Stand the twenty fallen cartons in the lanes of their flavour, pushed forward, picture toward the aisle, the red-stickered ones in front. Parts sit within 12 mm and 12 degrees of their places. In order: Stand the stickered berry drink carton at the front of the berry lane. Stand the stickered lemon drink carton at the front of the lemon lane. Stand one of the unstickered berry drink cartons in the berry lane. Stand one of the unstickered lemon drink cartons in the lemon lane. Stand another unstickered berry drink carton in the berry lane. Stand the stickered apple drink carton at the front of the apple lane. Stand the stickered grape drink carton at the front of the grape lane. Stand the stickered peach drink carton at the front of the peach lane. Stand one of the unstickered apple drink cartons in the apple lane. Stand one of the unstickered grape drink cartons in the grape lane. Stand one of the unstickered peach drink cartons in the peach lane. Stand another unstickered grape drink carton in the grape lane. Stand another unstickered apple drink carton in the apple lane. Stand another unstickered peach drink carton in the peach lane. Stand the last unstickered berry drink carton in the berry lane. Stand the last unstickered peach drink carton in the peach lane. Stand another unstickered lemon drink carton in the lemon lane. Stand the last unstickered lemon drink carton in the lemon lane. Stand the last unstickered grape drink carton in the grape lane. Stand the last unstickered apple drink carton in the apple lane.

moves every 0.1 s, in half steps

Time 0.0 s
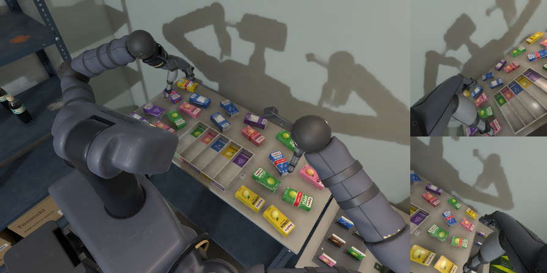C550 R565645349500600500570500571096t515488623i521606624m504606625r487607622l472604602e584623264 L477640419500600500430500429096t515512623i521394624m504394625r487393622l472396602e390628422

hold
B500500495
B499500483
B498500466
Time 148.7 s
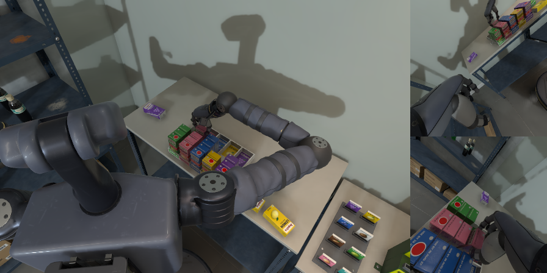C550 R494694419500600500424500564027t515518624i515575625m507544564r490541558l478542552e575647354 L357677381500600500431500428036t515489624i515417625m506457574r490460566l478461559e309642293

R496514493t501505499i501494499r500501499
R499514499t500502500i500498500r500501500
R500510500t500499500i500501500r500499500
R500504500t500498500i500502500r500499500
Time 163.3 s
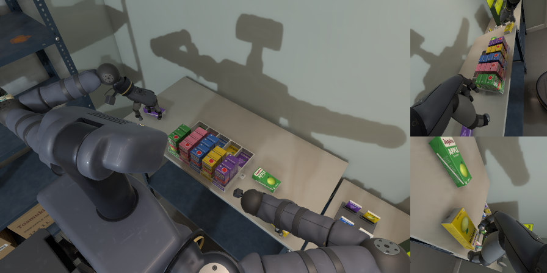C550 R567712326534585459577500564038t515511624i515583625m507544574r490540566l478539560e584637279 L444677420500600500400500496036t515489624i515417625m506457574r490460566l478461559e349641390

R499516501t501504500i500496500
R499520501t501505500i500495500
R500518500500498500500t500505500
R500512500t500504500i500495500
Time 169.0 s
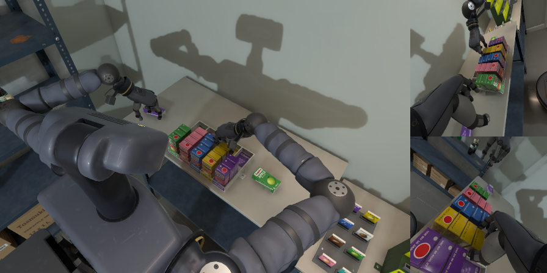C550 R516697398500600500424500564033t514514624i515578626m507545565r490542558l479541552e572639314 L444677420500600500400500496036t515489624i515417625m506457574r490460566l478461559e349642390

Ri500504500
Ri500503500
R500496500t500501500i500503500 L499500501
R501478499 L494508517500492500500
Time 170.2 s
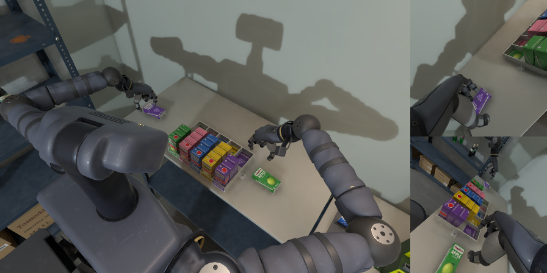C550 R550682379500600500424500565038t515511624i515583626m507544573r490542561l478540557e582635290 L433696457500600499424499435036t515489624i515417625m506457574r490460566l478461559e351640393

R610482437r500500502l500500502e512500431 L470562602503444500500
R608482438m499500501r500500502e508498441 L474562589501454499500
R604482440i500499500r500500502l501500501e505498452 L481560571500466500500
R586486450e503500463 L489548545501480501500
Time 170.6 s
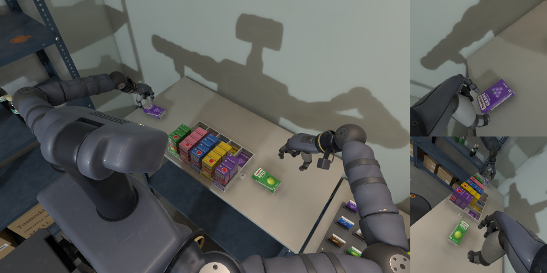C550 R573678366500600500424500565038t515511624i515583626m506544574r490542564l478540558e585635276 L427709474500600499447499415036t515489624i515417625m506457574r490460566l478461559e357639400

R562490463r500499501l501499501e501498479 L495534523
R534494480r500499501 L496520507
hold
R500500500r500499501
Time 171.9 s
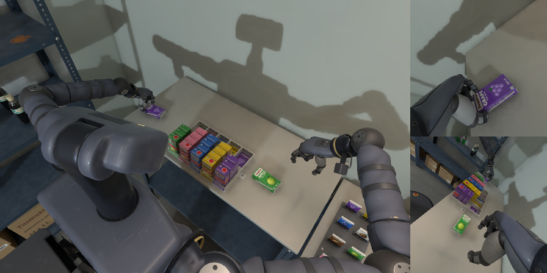C550 R579677362500600500424500564038t515511624i515583626m506544574r490540566l479539559e585635273 L427716476500600500448500414029t515484624i515423625m506457574r490460566l478461559e360639403

Lt499500500i500501500
Lt500496499i501506499m500500499r500500499
Lt500494499i500509499m500500497r500500497l501500497
Lt501493499
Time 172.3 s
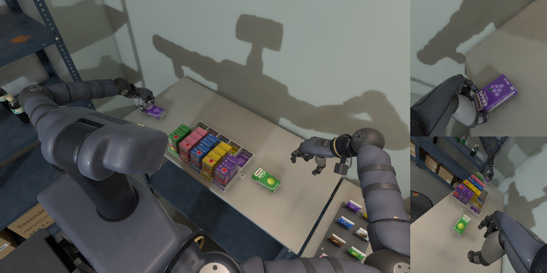C550 R579677362500600500424500564038t515511624i515583626m506544574r490540566l479539559e585635273 L427716476500600500448500414027t515483624i515425625m506457573r490460565l479461559e360639403

Lm500500497r500500497
L501496499t501492499m500500497r500500497l501500498
L507478496m500500497l500500498
L513456493i501507499m500500497r500500497l500500498
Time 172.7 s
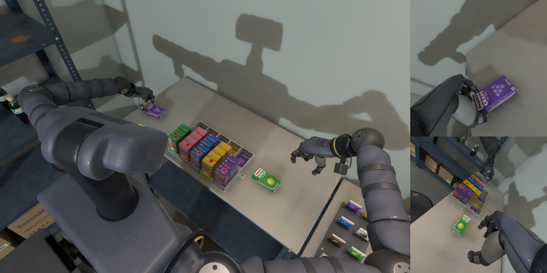C550 R579677362500600500424500564038t515511624i515583626m506544574r490540566l479539559e585635273 L428713475500600500448500414026t515482624i515425625m507457568r490460561l479461555e360639403

L523434486
L534418477501502499500m500500497r500499498l500499498
L549408470500510500500
L563404461500518500500
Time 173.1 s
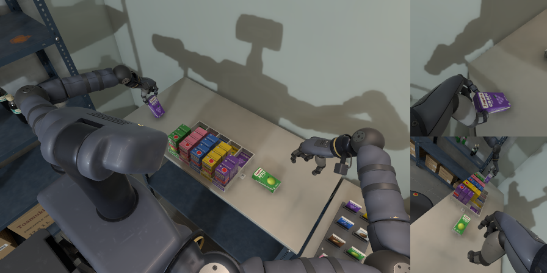C550 R579677362500600500424500564038t515511624i515583626m506544574r490540566l479539559e585635273 L437695470500600500444500417026t516482624i515425625m507457565r490459559l478460553e359638402

L582416454500530500500t500493499m500499499r500499499l500499499
L599438448500542500500
L611468447499548501500e550476538
L618488448499550499500e561474543
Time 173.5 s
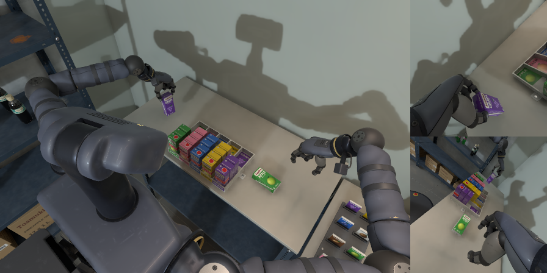C550 R579677362500600500424500564038t515511624i515583626m506544574r490540566l479539559e585635273 L459685459500600500421500438027t515482624i515425625m507456565r490458558l478459552e366634408

L618500445499552499500e570476543
L615504437500554500500e577482542
L613502431500554500500e578486538
L608502424499556499500e584494535
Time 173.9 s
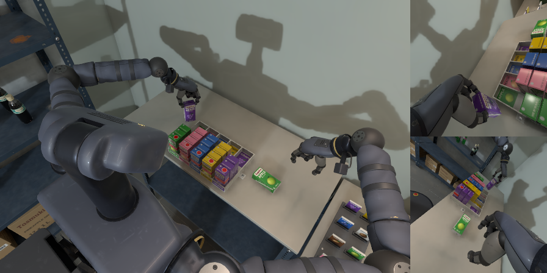C550 R579677362500600500424501564038t515511624i515583626m506544574r490540566l479539559e585635273 L481685448499600500405500470027t515482624i515425625m507456565r490458558l478459552e382630417

L604500420499556499500e584494529
L601500417501556499500e591496525
L598498414501556499500e595502520
L597498410500554500500e601504515
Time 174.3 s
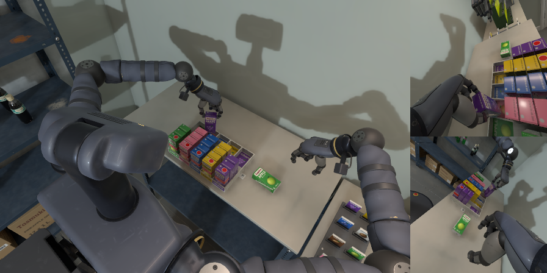C550 R579677362500600500424500564038t515511624i515583626m506544574r490540566l479539559e585635273 L507685427500600500402500518027t515482624i515425625m507456565r490458558l478459552e402629423

L597498410499552499500e605506508
L594500410499550499500
L593498412500548500500
L590498414500544500500e612510484
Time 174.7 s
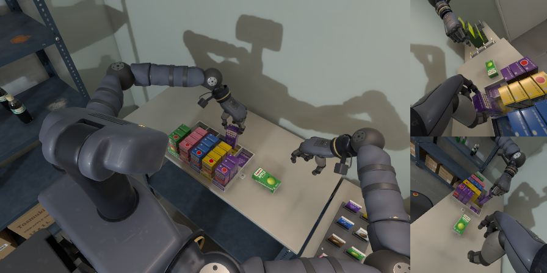C550 R579677362500600500424500564038t515511624i515583626m506544574r490540566l479539559e585635273 L528685408500600500415500553027t515482624i515425625m507456565r490458558l478459552e427632424

L566498422501532499500
L533500429501522499500
L501502445499512499500
L478504462
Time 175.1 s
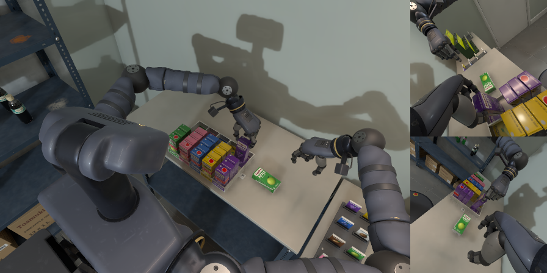C550 R580677362500600500424500564038t515511624i515583626m506544574r490540566l479539559e585635273 L534686394500600500424500565027t515482624i515425625m507456565r490458558l478459552e439633421

L480502480
L490500493
hold
R501500499
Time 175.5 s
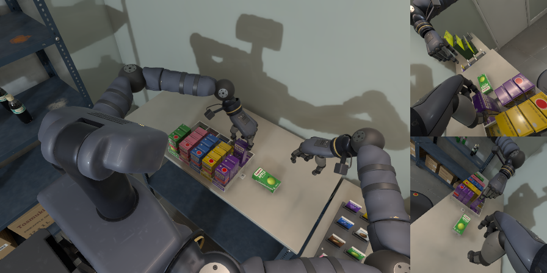C550 R579677362500600500424500564038t515511624i515583626m506544574r490540566l479539559e585635273 L532686393500600500423500564027t515482624i515425625m507456565r490458558l478459552e437633422

L500500500
L500508500499500501500
L499520499496500504500
L496526493494500506500e507510499
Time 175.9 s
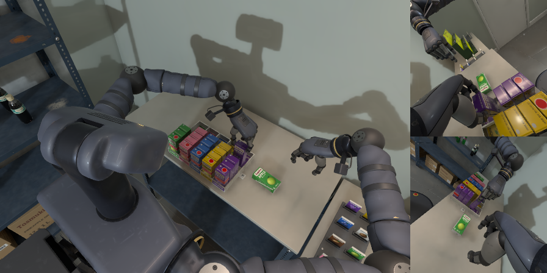C550 R579677362500600500424500564038t515511624i515583626m506544574r490540566l479539559e585635273 L532690392498600498423500564027t515482624i515425625m507456565r490458558l478459552e438634422

L490526487494500506500e500506500
L486520483494500506500
L483516480496500504500
L489514486496500501500
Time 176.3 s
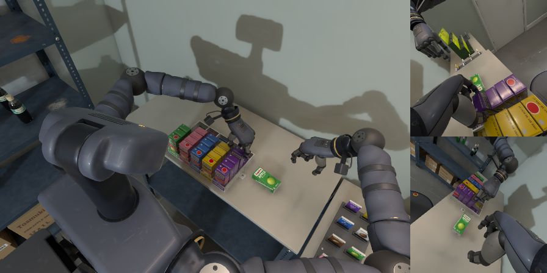C550 R579677362500600500424500564038t515511624i515583626m506544574r490540566l479539559e585635273 L529694389495600494423500564027t515482624i515425625m507456565r490458558l478459552e438636422

L493514493t500495499i500506499
L496514499500500500500t500498500i500502500
L499510501t500501500i500499500
L500506500t500502500i500498500
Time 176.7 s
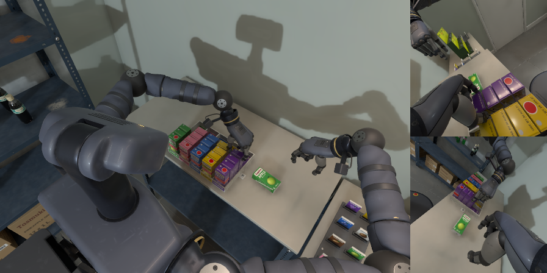C550 R579677362500600500424500564038t515511624i515583626m506544574r490540566l479539559e585635273 L528697388495600494423500564028t515484624i515424625m507456565r490458558l478459552e437638422

Lt500503500i500497500
hold
L500500500t500502500
hold
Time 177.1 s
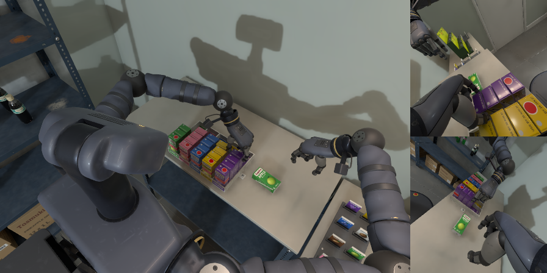C550 R579677362500600500424500564038t515511624i515583626m506544574r490540566l479539559e585635273 L528697388495600494423500564032t515486624i515422625m507456565r490458558l478459552e437638422

L501486499t500501500
L504460499
L513448496500490500500
L523454491501472499500i500499500m500500501r500500501l500500501e507454496
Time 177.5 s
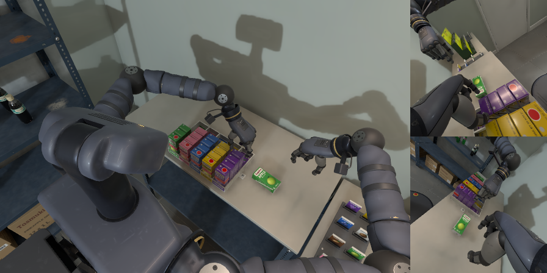C550 R579677362500600500424500564038t515511624i515583626m506544574r490540566l479539559e585635273 L530690388495600493421500562033t515486624i515422625m507456565r490458558l478459552e438634422

L531468486501458499500t500503500i500495500m500501505r500500502l500501504e507444493
L538482484501448499500m500501507l500501503
L542500483504442499500m500501507r500503504
L541512484504440499500m500500505r500503504l500500502
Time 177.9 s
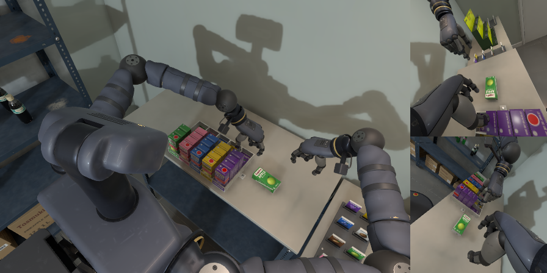C550 R579677362500600500424500564038t515511624i515583626m506544574r490540566l479539559e585635273 L539687384498600495403500524037t515489624i515417625m507457572r490460561l478460555e442622419

L535522484503440500500e544456473
L530528487503440500500r500500502e544488478
L525534488503438500500r500499503l501501503
L524540490504436499500
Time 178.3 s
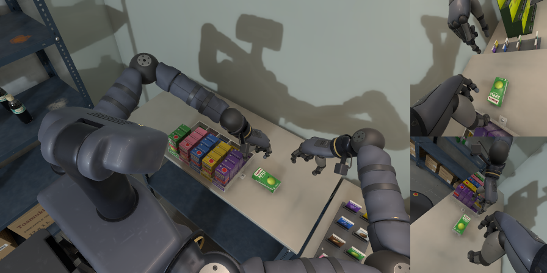C550 R579677362500600500424500564038t515511624i515583626m506544574r490540566l479539559e585635273 L545693382500600497402499479037t515490624i515417625m507457574r490461565l478461558e452617414

L523542491504436499500r500499501l501500501
L521546493503436500500r500499501l500500501
L517550494503438500500
L513552496504446501500e558530461
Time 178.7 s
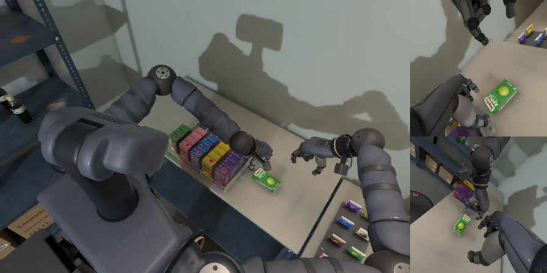C550 R579677362500600500424500564038t515511624i515583626m506544574r490540566l479539559e585635273 L549704380501600499422500438038t515490624i515417625m507457574r490460566l478461560e465624407

L507550496503460503500e548530466
L504542496501480501500e527528481
L501532499e514522491
L499516501e501506499
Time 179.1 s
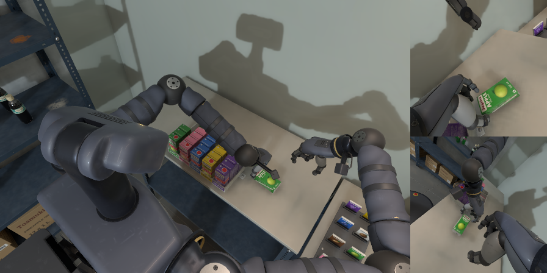C550 R579677362500600500424500564038t515511624i515583626m506544574r490540566l479539559e585635273 L550712380500600500431500428038t515490624i515417625m507457574r490460566l478461560e472629403

hold
hold
hold
hold
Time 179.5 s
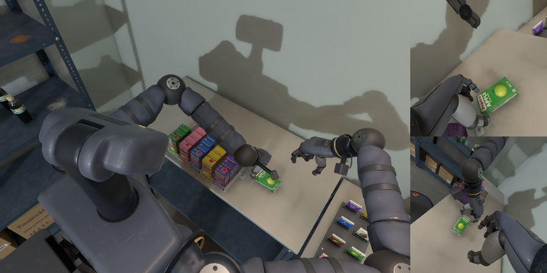C550 R579677362500600500424500564038t515511624i515583626m506544574r490540566l479539559e585635273 L550712380500600500431500428038t515490624i515417625m507457574r490460566l478461560e472629403

L500508500
L500516500499498499500t500495500i501504500
L501518499i501505500
L500516500500500500500t500495500i500505500
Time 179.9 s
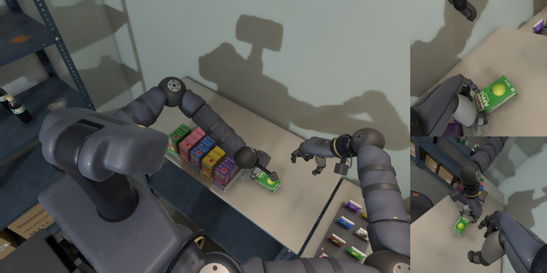C550 R579677362500600500424500564038t515511624i515583626m506544574r490540566l479539559e585635273 L550715380500600500431500427033t515486624i515420625m507457574r490460566l478461560e472631402

L500510500t500496500i500505500
L500506500t500496500i500505500
Li500505500
Lt500499500i500502500
Lt500495499i500506499m500500498r500500498l501500498
Lt501494499i501507499m500500497r500500497
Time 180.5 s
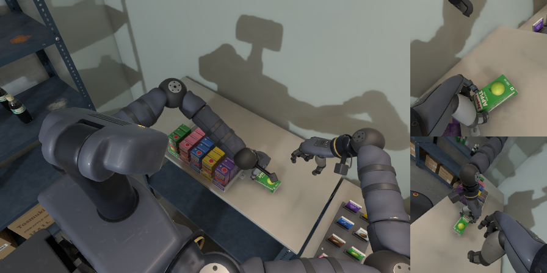C550 R579677362500600500424500564038t515511624i515583626m506544574r490540566l479539559e585635273 L551716380500600500431500427028t515483624i515424625m507457573r490460566l479461559e472632402

L500498500t501492499i501508499m500500497l501500497
L499476499m500500497r500500497
L500450500m500500497r500500497l500500498
L499428501m500500497l500500498e487450504
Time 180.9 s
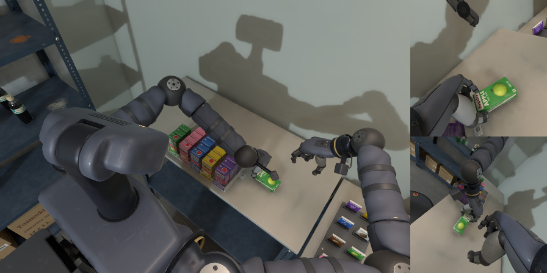C550 R579677362500600500424500564038t515511624i515583626m506544574r490540566l479539559e585635273 L551711380500600500431500427027t515483624i515425625m507456569r490460562l479461556e471630403

L497412500500502500500m500500497r500500497l500500498
L493392507500510500500
L486388523500522500500t500493499m500500497r500499497l500499498e446438526
L478422560500540500500e421460546
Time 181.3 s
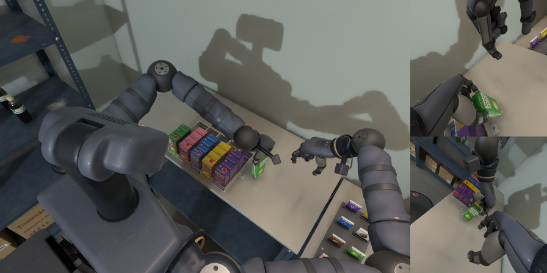C550 R580677362500600500424500564038t515511624i515583626m506544574r490540566l479539559e585635273 L550693381500600500427500431027t515483624i515425625m507456567r491460560l479461554e464616406

L470464591499552501500e401492560
L447492599499558501500m500499499r499499499l500499499e387512563
L427500591500560500500e376518558
L419502577500558500500e380522545
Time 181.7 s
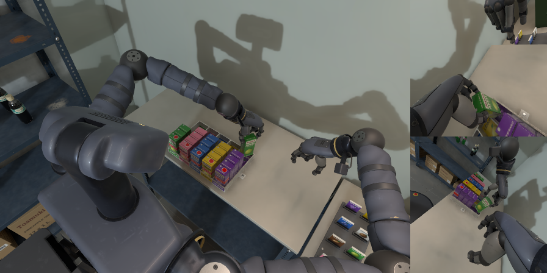C550 R580677362500600500424500564038t515511624i515583626m506544574r490540566l479539559e585635273 L540685399499600500407499464027t515483624i515425625m507456564r490459558l479459553e440617418

L420500567500556500500e393526532
L421498563501554499500e401534523
L423498564501554499500e408556519
L417500567500558500500e419570513
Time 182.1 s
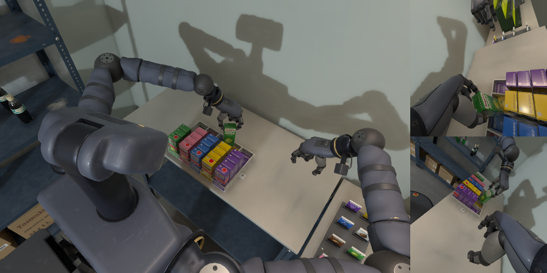C550 R579677362500600500424500564038t515511624i515583626m506544574r490540566l479539559e585635273 L523685414501600500400501504027t515483624i515425625m507456564r490458558l478459553e418625424

L410502571499560501500e431556505
L406500573501560501500e449540500
L407498571501558501500e463524497
L413500554500548500500
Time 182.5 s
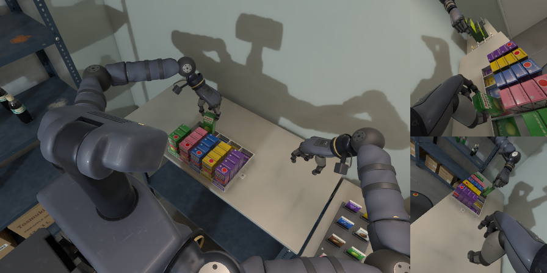C550 R579677362500600500424500564038t515511624i515583626m506544574r490540566l479539559e585635273 L503685429501600500411500546027t515483624i515425625m507456564r490458558l478459553e405635424

L424500529500534500500
L441500500500520503500
L457504478
L477504475
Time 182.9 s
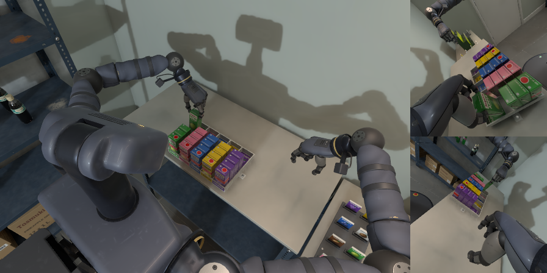C550 R579677362500600500424500564038t515511624i515583626m506544574r490540566l479539559e585635273 L487686433501600500423501564027t515483624i515425625m507456564r490458558l478459553e397637423

hold
L500500497
hold
L500500500500502500500
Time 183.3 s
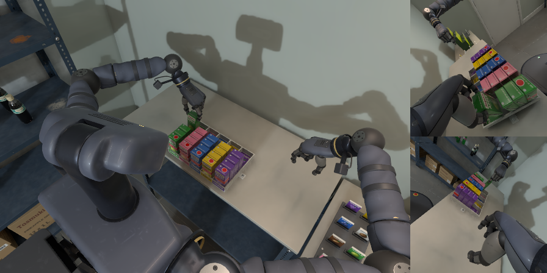C550 R579677362500600500424500564038t515511624i515583626m506544574r490540566l479539559e585635273 L486687431500600500423500564027t515483624i515425625m507456564r490458558l478459553e396637422

L499506499
L499516499
L494524494
L490526487
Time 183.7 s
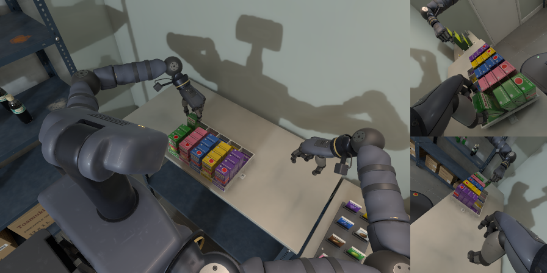C550 R579677362500600500424500564038t515511624i515583626m506544574r490540566l479539559e585635273 L486689431500600500424500565027t515483624i515425625m507456564r490458558l478459553e395638422

L486524483e486500497
L483516480
L486512483
L493514490r500499499
